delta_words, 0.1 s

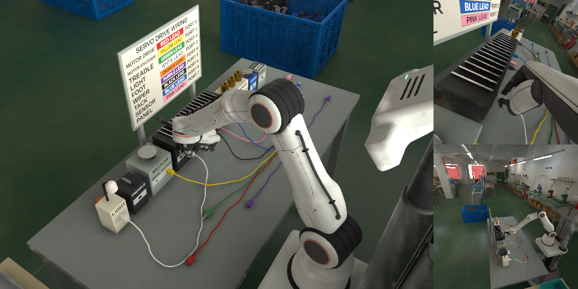R -103 1022 1081, -22 97 14, 55 0 84, 1, tips 22 50 176, 23 81 178, 9 64 89, -15 61 79, -32 60 72. Base. Camera 1095, -1 67 74, 100 1 0

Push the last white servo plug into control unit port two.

R left 2 away 1 tipaway 0 close 1t503524492i504475490m500500500r500500500l501500500 B500500500
